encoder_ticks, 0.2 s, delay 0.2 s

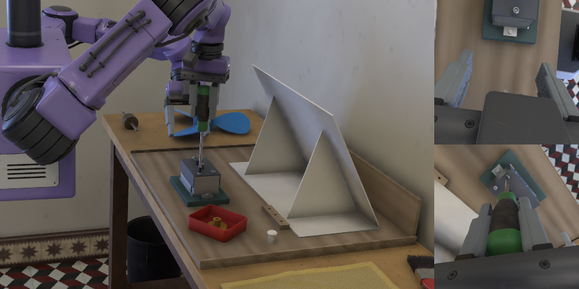R joints 136 2 63 90 -16 -87 31, 419 66 1045, 1 0 -100, -89 45 -1, 30. L joints 110 80 67 115 -35 -80 -42, 435 245 939, -1 -57 -82, -100 2 0, 78. Torso joints 710. Base. Camera 29 -1315 1486, 28 90 -34, 96 -27 7
3600,2074,2768,3072,1867,1059,2401,30,3294,2960,2805,3358,1649,1142,1571,78,710,0,0,2048

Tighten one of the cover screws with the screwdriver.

3733,1976,2625,3065,2044,1150,2928,0,3293,2958,2804,3356,1648,1144,1569,78,711,0,0,2048
